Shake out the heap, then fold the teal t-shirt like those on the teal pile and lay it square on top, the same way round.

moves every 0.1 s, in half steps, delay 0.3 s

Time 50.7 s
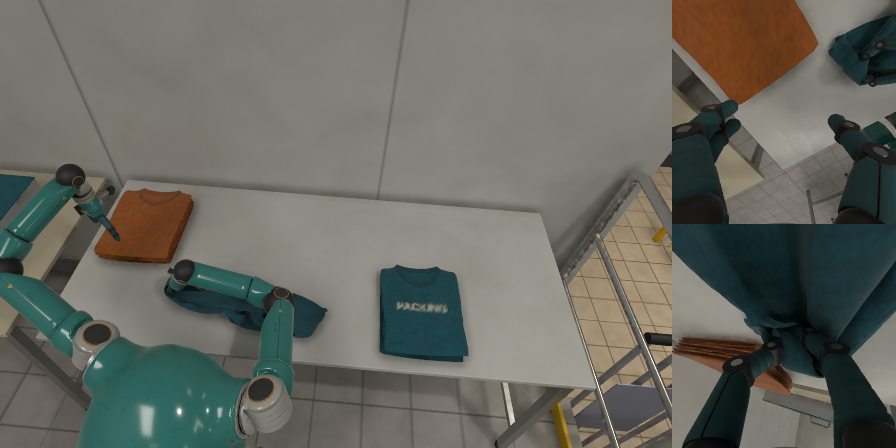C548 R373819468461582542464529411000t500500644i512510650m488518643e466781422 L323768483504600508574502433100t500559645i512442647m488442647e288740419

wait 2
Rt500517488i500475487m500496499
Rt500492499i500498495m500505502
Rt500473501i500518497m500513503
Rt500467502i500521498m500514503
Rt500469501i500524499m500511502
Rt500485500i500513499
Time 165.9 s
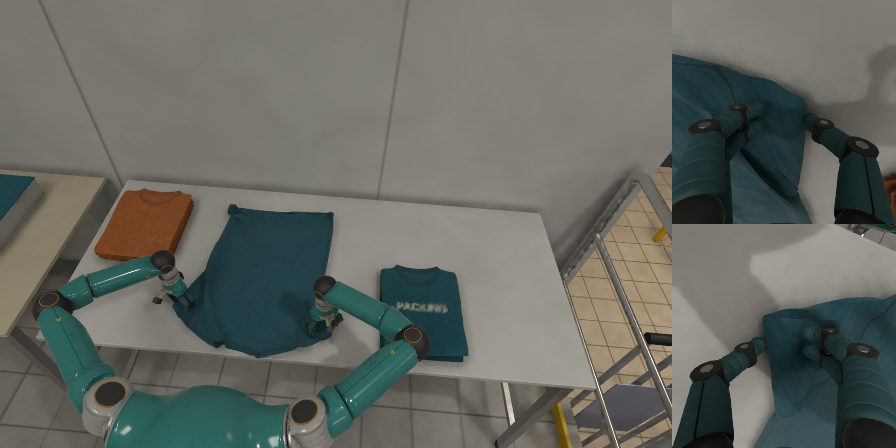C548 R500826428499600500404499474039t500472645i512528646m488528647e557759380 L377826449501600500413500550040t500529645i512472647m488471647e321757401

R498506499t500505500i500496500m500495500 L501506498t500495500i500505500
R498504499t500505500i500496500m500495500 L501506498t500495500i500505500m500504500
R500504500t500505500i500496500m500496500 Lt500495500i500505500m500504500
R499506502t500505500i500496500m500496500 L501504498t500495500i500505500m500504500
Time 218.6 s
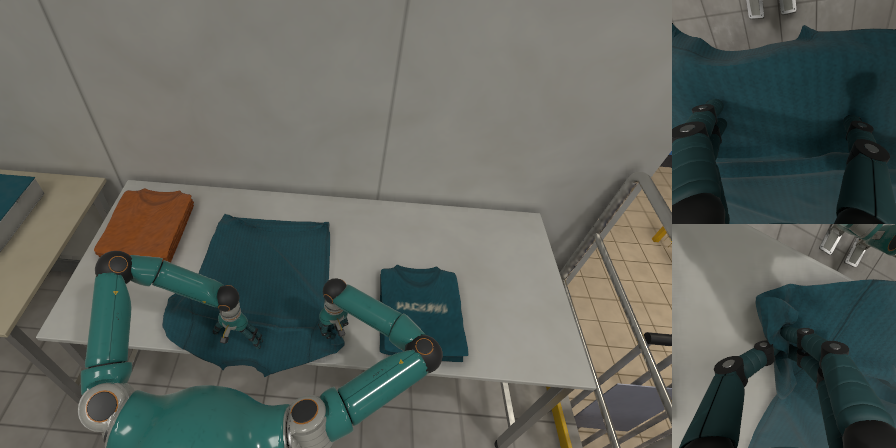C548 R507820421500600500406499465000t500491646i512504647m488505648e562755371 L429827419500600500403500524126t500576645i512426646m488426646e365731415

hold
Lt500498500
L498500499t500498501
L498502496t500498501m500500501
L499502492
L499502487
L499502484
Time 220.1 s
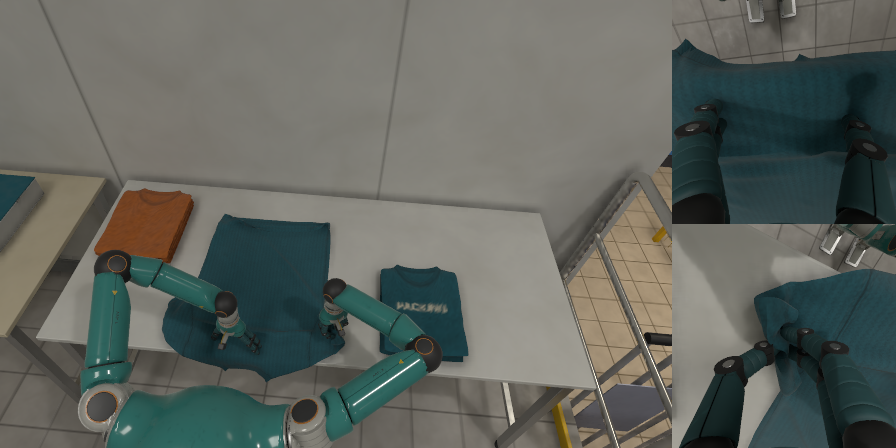C548 R507820421500600500406499465000t500491646i512504647m488505648e562755371 L428827414500600500403500524126t500575646i512426647m488426647e366729415

Lm500500499e520474490
hold
L500502500i500501500
hold
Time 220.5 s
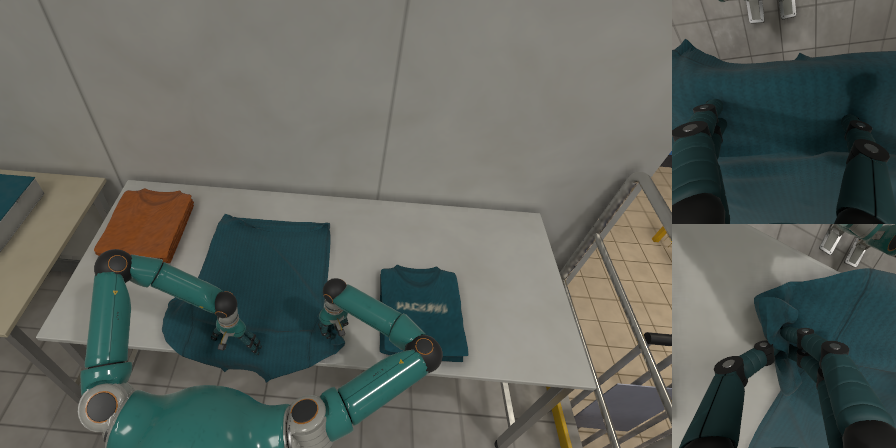C548 R507820421500600500406500465000t500491646i512504647m488505648e562755371 L428827414500600500403500524126t500575645i512426647m488426647e368726414

hold
Li500501500m500500501
Lt500500501
hold
hold
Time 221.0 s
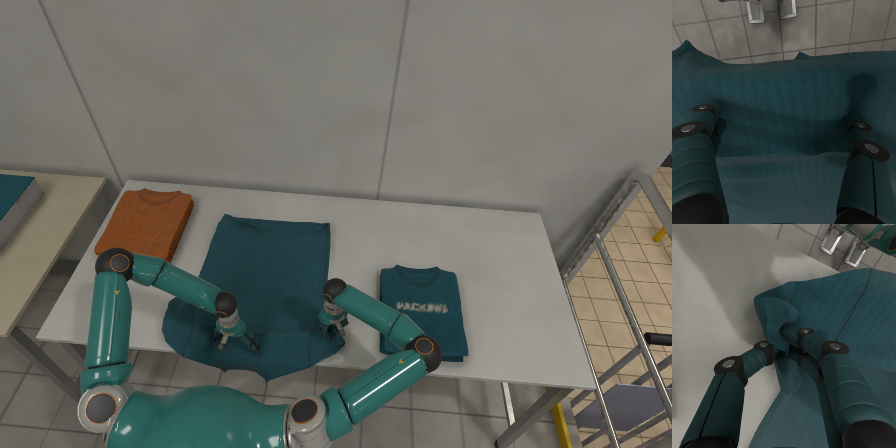C548 R507820421500600500406499465000t500491646i512504647m488505648e562755371 L428827414500600500403500524126t500575645i512426646m488426646e369725413

Lt500499500
hold
L500498500t500497500i500504500m500503500
L499484502500502500500t500489500i500512500m500511500
L499464504500506500500t500488500i500513500m500512500
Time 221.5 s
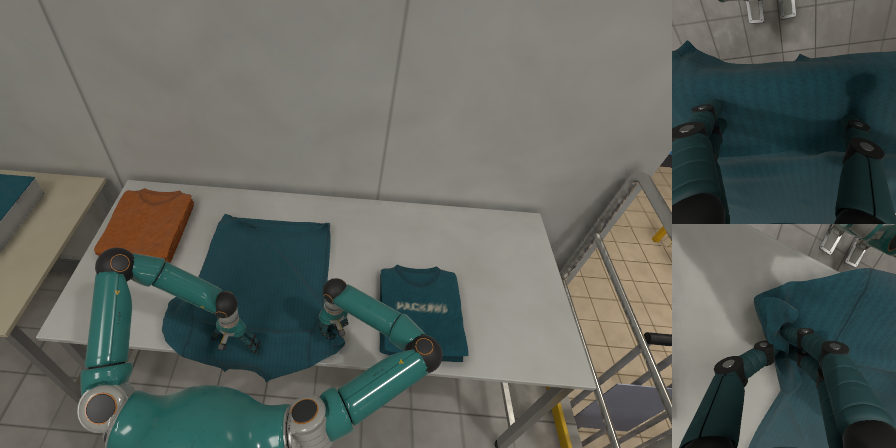C548 R507820421500600500406499465000t500491646i512504647m488505648e562755371 L428827414500600500403500524126t500575646i512426646m488426647e369725413

L496448509501510498500t500490500i500512500m500511500
L489442515503514500500t500493500i500512500m500510500
L478446524504518501500t500494500i500512500m500511500
L465456531506518502500t500494499i500505500m500511499
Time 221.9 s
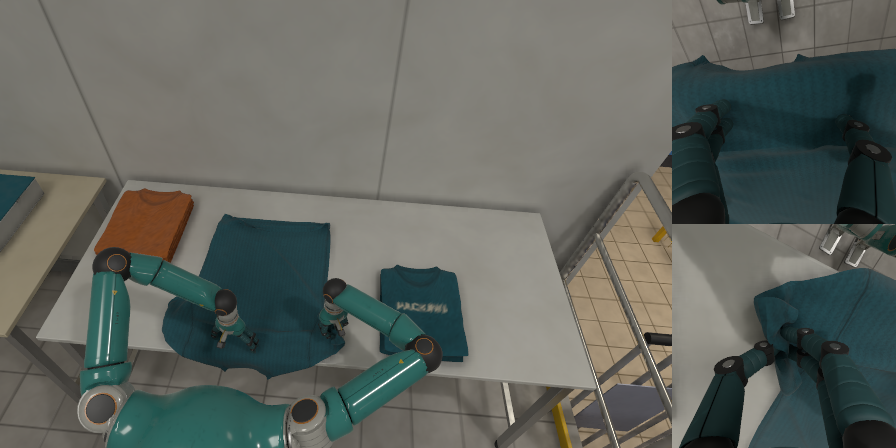C548 R507820421499600500406499465000t500491646i512504647m488505648e562755371 L428822414500600500404500527109t500564646i512438647m488437647e365722411

L450462538506520502500t500494499i500505500m500504499
L440464545509520501500t500493500m500504500
L431468551509520501500t500500501i500504500m500503500
L424474554506520502500t500487501i500514500m500515500e432504471
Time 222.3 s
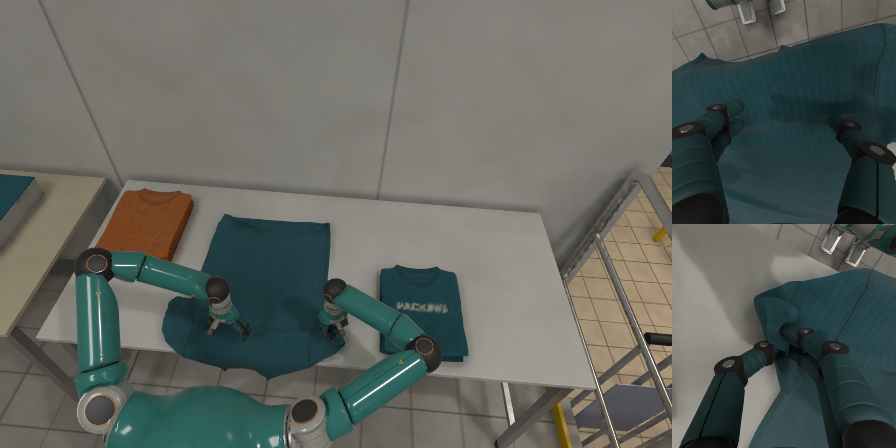C548 R507820421499600500406499465000t500491646i512504647m488505648e562755371 L423812419500600503407499537092t500557646i512449647m488448647e358719408

L422478557506520502500t500497500i500501500m500501500e440506471
L423480558509522501500t500497499i500501500m500501500
L430484555509522504500i500494500m500494500
L432490552508520506500
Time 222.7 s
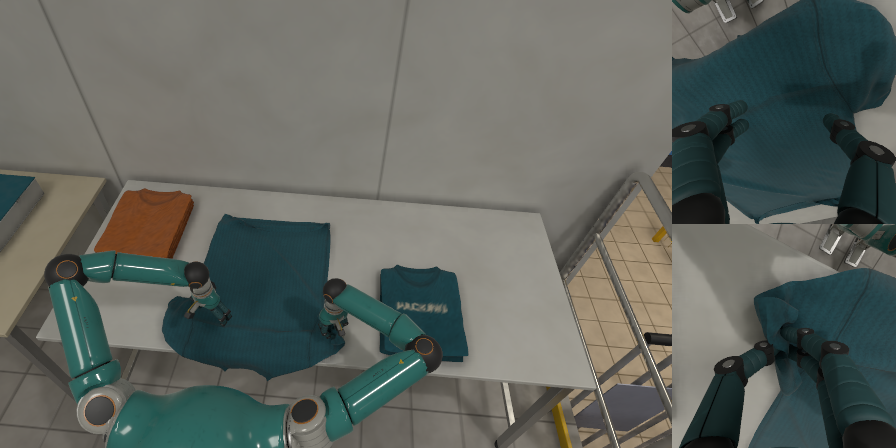C548 R507820421499600500406499465000t500491646i512504647m488505648e562755371 L408805430500600508414496551080t500552646i512454647m488454647e343719402

L437492553509520509500
L440494553508522513500
L440494553507522515500
L441494554509522514500
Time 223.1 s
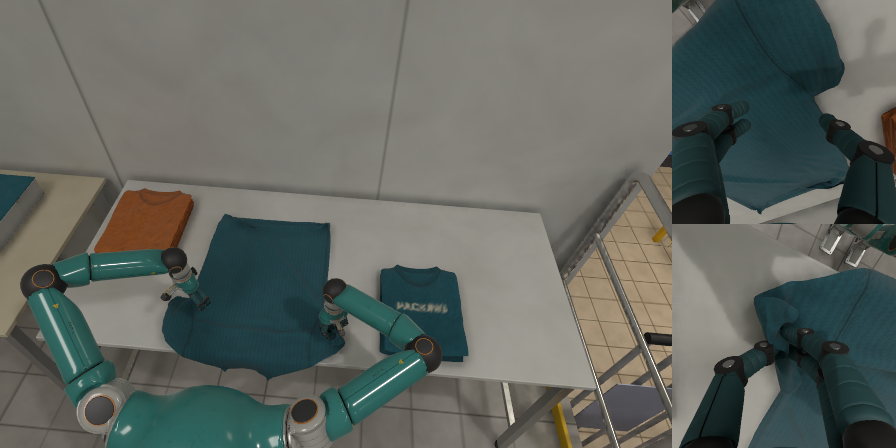C548 R507820421499600500406499465000t500491646i512504647m488505648e562755371 L391801443500599515425490566078t500549646i512453647m488453647e330723396

L441494554509522514500e492502494
L440496555509522514500
L443496558509522514500
L442498556508520513500
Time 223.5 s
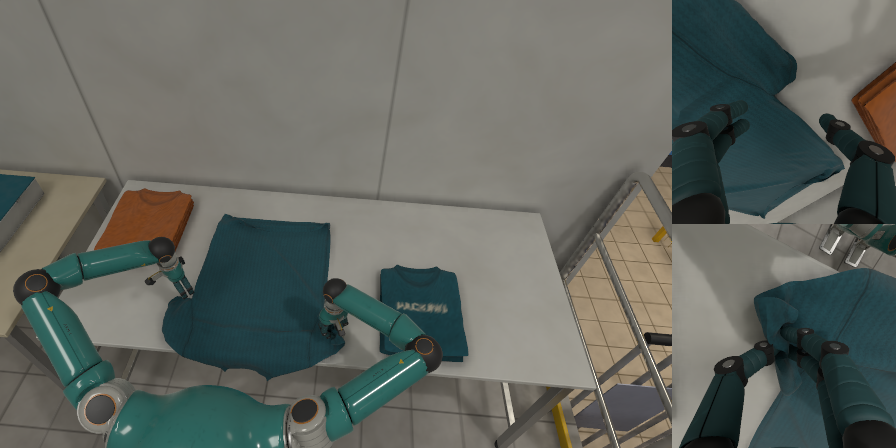C548 R507820421500600500406499465000t500491646i512504647m488505648e562755371 L377800455493597521439479576079t500549646i512453647m488453647e327725395

L450498548506516512500
L463500537506514509500
L479500522504508505500
hold
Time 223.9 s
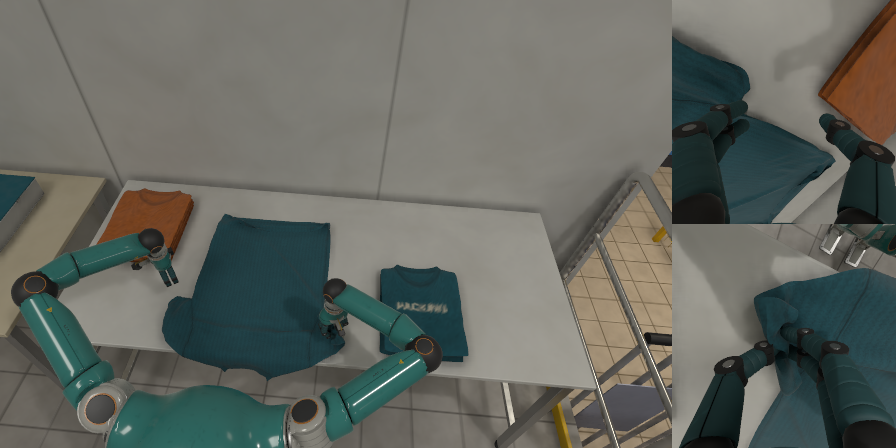C548 R507820421500600500406499465000t500491646i512504647m488505648e562755371 L364799468487595528454469583079t500549646i512453647m488453647e326727395

L499500502502500501500
hold
hold
hold
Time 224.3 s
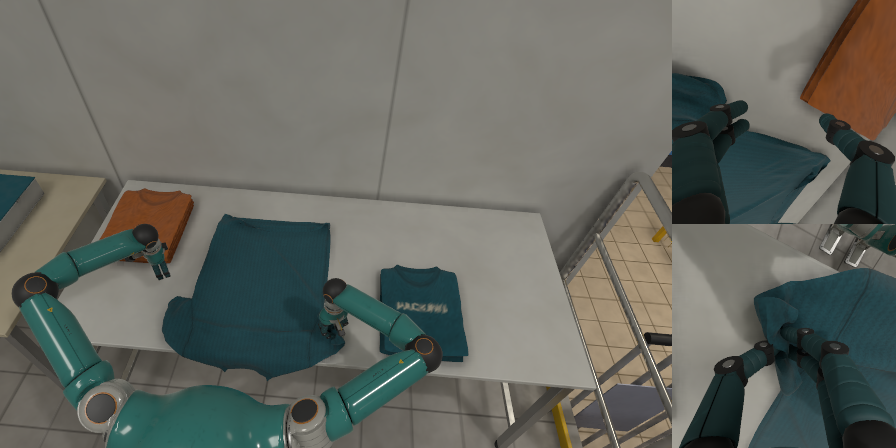C548 R507820421500600500406499465000t500491646i512504647m488505648e562755371 L360799471485594531460466585079t500549646i512453647m488453647e325728395

hold
R497500500 B501500498
R494500501500498500500 B502501496
R493500503 B502501495
R492500501500496500500 L500500500 B503501493
R490500500500496500500 B504502492
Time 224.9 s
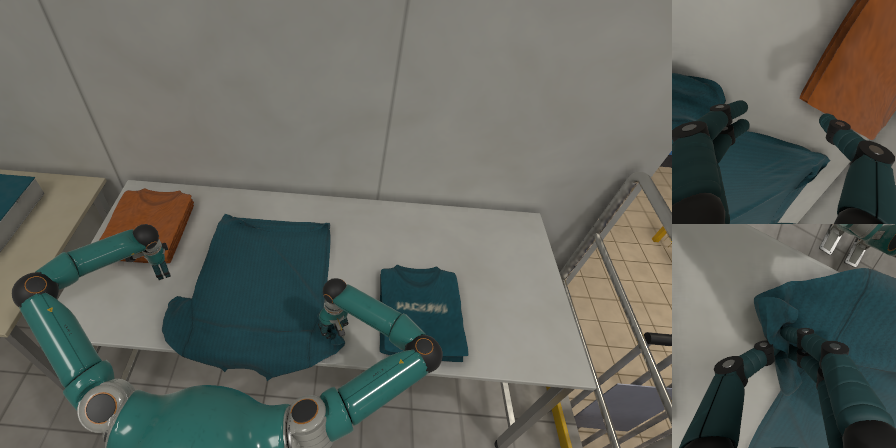C548 R507820421500600500406499466000t500491646i512504646m488505648e562755371 L361799472485594531460465585079t500549646i512453647m488453647e326728396

R489500502500496500500 B504503490
R485500504500496500500 B505503488
R483500503500494500500 B505502487
R485500504500494500500 B506502486
